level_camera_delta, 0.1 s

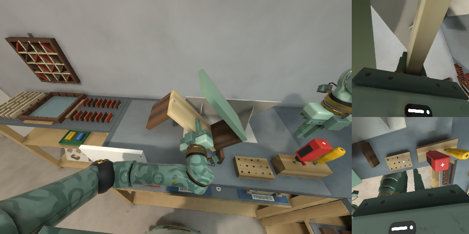R 441 354 262, 0 100 0, 100 0 -9, 17. L 76 383 340, 6 0 100, -74 67 4, 18. Base. Head 5 46. Camera 624, 0 72 70, 100 0 0

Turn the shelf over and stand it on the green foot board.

R478542503500500500500 L493491501503500521482 B500500500
